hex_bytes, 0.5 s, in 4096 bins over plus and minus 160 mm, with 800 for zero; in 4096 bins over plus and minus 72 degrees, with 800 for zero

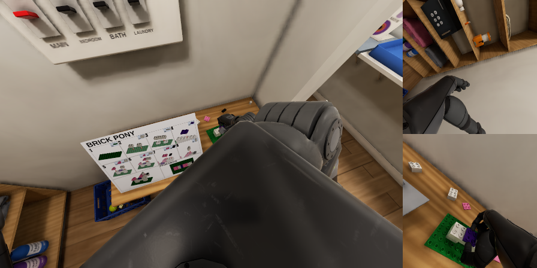R 120 657 381, -5 100 -3, -41 1 91, 16, tips 16 24 106, 18 66 107, 6 45 63, -10 43 56, -22 42 51. L -634 309 79, -52 -14 84, 81 -40 44, 96, tips 15 12 123, 21 -106 124, 4 -106 125, -13 -107 122, -28 -104 102. Base. Head -44 62. Camera 1437, 0 88 47, 100 0 0

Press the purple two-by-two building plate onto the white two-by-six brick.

80A8037DA800800800BF38017978037F08818078008008118037FC8168008008007FC805807800800800000800800800800800800800800800800800800800800800800800800800800
